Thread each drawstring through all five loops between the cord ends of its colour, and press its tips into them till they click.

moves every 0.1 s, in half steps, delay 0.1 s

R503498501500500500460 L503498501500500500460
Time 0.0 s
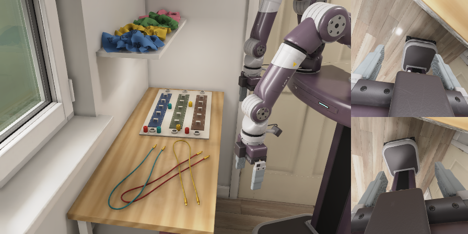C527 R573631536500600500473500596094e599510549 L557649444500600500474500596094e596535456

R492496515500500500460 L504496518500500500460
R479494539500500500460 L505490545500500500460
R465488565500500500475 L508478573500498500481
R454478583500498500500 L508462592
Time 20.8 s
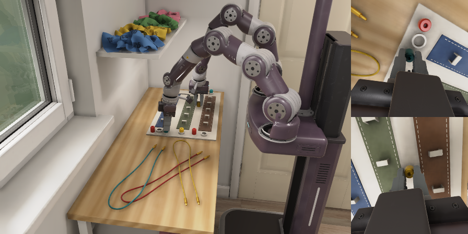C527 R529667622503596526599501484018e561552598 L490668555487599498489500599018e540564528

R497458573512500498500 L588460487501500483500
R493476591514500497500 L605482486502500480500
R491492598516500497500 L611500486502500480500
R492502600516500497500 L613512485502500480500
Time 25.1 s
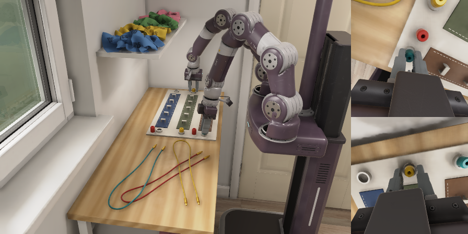C527 R525669670504597526599500484030e559562625 L532670550486599498490501600017e562551527

R501450497 L502504499500500500512
R504430494
R510418486 L501494497
R520424466 L495470497
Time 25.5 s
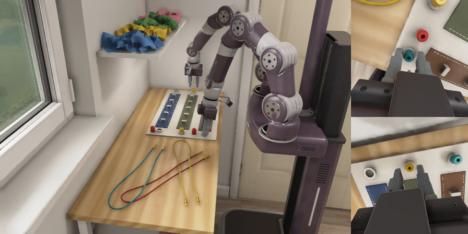C527 R525659669503597526599501484030e562557622 L532670550486599498490501600029e562552527

R529440448 L483448499501498502507
R529460450 L449452505499490509500
R523478463 L412466513495480516500
R511490482 L392484518494478519500
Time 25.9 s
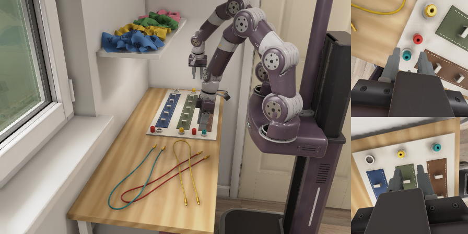C527 R530646661503596526599501484030e571546613 L526662550484599497487501599036e563548524

L387496517496482518500
R501498497 L387502515497484516500
L386502513497486516500
L386502513499488515500
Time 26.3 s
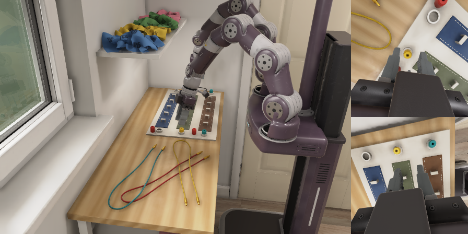C527 R532645659504597526599501484030e572545612 L502661554473596490473502596036e553555528

L391502516498490513500
L415500512499494511500
L441500507500496506500
R503498497 L469498502
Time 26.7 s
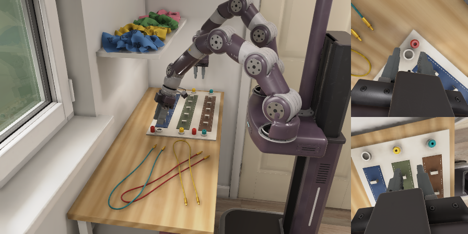C527 R532645659504597526599501484030e572545612 L479661557467593486465502594036e543565532

hold
hold
hold
L502516499501500502496
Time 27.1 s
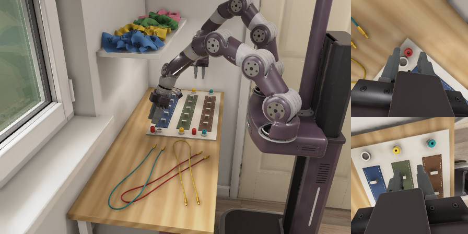C527 R532645658504597526599501484030e572545612 L475661557466593486464501593036e541567532

L502534499
L502538499
L501534497500500500495
L503520497
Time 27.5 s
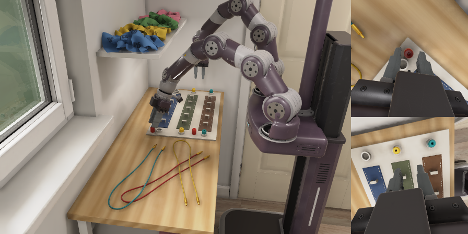C527 R532645658504597526599500484030e572545612 L475667558465593486464501593032e539571533

L503508497500500500473
hold
hold
hold
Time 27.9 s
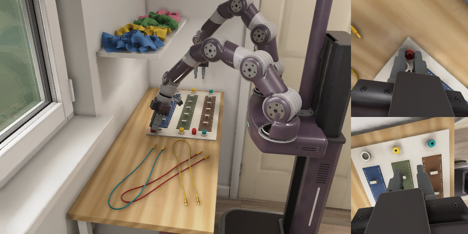C527 R532645658504597526599500484030e572545612 L475670557465593485464501593018e539572534

L500496500
L502474499
L506454498503500497500
L524456496507500483500
L537470496513500468500
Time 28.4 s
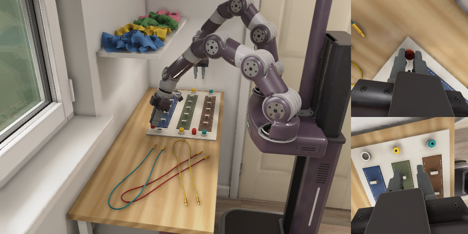C527 R532645659504597526599500484030e572545612 L476664558468594487464501593018e540569533

L533498497511500469500
L521522499507500478500
L510522499
hold
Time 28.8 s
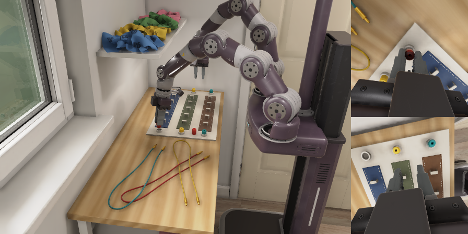C527 R532645658504597526599500484030e572545612 L482665558486599493464501593018e538568530

hold
hold
hold
hold
L500506500
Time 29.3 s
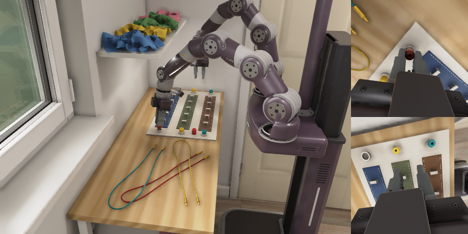C527 R532645658504597526599500484030e572545612 L482665557486599494464501593018e538568530

L501512502
L502510499
L501506497
L501504497498500507500
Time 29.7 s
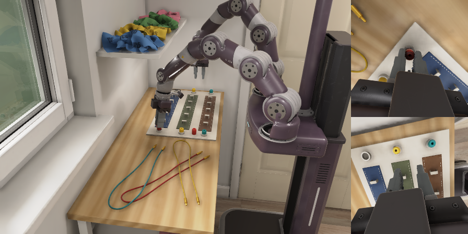C527 R532645658504597526599500484030e572545612 L482668558486599493464501593018e537569530

L499504498494500515500
L502502499492502520500
L504502499493500522500
L504502499494500519500
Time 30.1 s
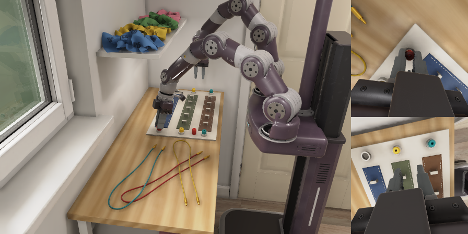C527 R532645658504597526599500484030e572545612 L482669558477597490465501594017e539569532

L504504499495500516500
hold
L502500499499500503500
hold
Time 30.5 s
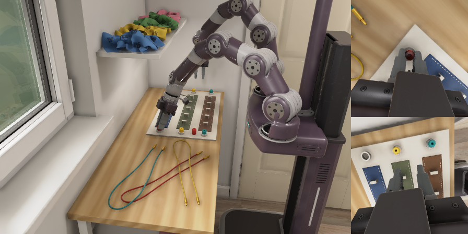C527 R532645658504597526599500484030e572545612 L483670558466593486464501593017e542569534

hold
L501500497
L501504497500500500512
hold
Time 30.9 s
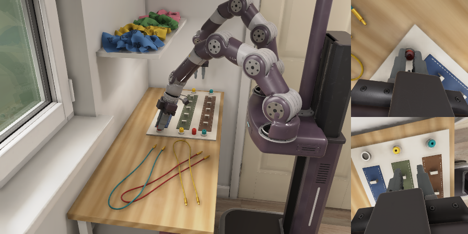C527 R532645658504597526599500484030e572545612 L482670558466593486464501593017e542569534

hold
hold
R502498493500500500507 L501492497
R499498471 L501468497
R493498443 L501442489501500502500
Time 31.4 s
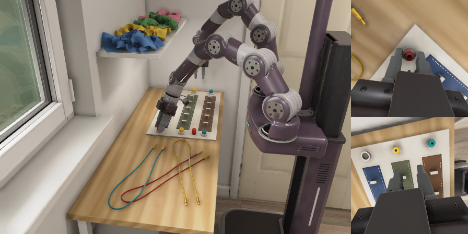C527 R532645658504597526599500484037e572545612 L482670558466593486464501593029e542569534

R493502416e501498483 L495426461505502509500e521438463
R491506399e498490456 L490426432508502518500
R489508394e495492455 L484446408507502521500
R489512392e493496456 L481466393505502515500
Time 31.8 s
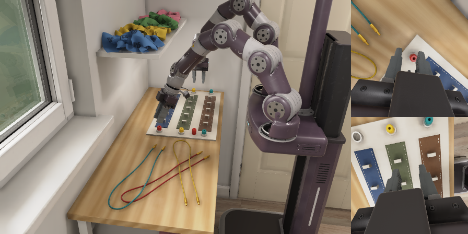C527 R530646642504596526599500484037e572543604 L481656550459590489466495594029e547557526

R488514394500500500500e490500457 L481478388504502505500
R488516394e487502456 L481484386501500497500
R489518394e483504457 L481488386499498492500e492490471
R489518394 L480490384499498485500
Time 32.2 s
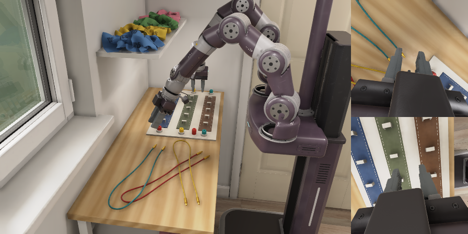C527 R528650618504596527599500484037e570543594 L477650526454588493468490594029e549550511

R490520396 L481492386498500482500
R488520396 L481490386497498480500
R488518396 L481490386497498478500
R489518394498500501500 L482490392495498479500
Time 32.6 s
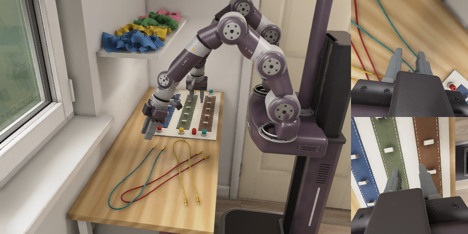C527 R525654595504596527599500484037e566545583 L473648501465593492466495594029e545548499

R490518396 L486492416497498486500
R488516396 L491494442497500492500
R488514396 L496496470
R489512400
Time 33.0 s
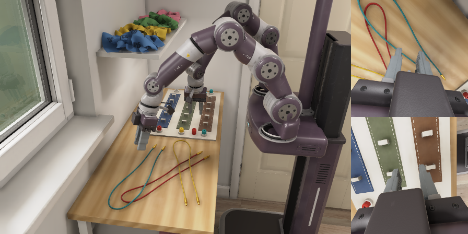C527 R523658572504596528599500484037e562549571 L470647482476597491465500594029e540550491

R491508418
R494504445
R497502473498500501500
R500500494
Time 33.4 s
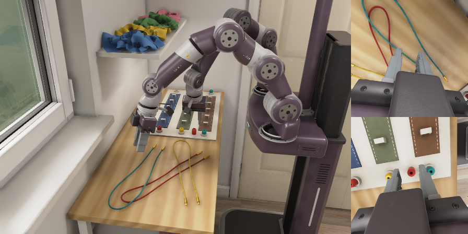C527 R521660554504596527599500484037e560554561 L470647480477597490465501594029e540551490

hold
hold
hold
hold
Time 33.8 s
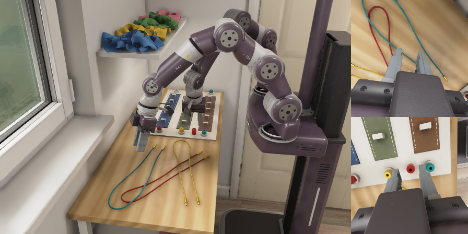C527 R521660553504596527599500484037e560554561 L469647481477597490465501594029e540551490

L501496504
R501500504
hold
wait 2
R504516499498500501496
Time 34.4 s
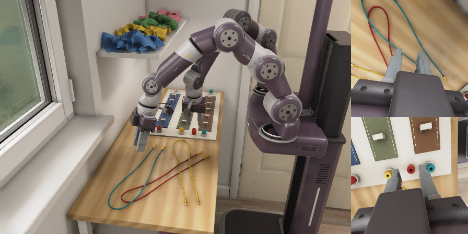C527 R521660553504596527599500484037e560554561 L469647481477597490465501594029e540551490

R503534497
R503538497
R502534499498500501495
R502520499
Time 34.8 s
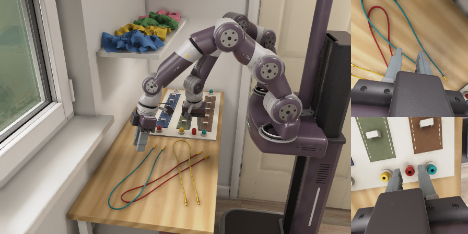C527 R521666552504596526599500484033e557558559 L469647481477597490465501594029e540551490

R503508501499500503473
hold
R503500501500500500500
hold
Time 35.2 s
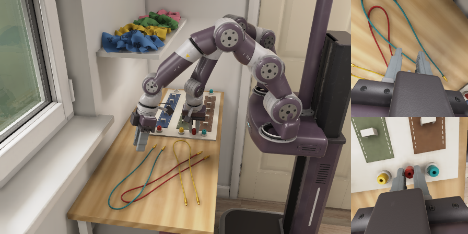C527 R521669552503597525599501484019e556559559 L469647481477597490465501594029e540551490

R501496504
R502474512
R498450526
R493452561502498499500
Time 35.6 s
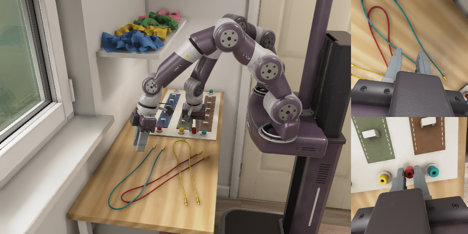C527 R521667553503597525599501484019e557557560 L469647481477597490465501594029e540551490

R488464595506494500500
R485478611509492501500
R484488615509492501500
R484494615508492499500 L503498501
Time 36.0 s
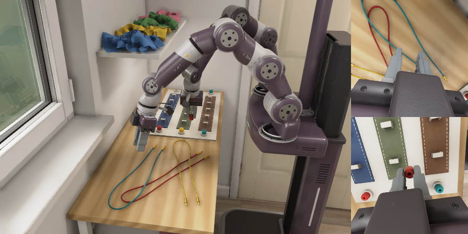C527 R518659571502596528599502488019e559552571 L469647481477597490465501594029e540551490

R484496615510490499500
R484496615511492501500
R484498615509492501500
R486500615507492502500
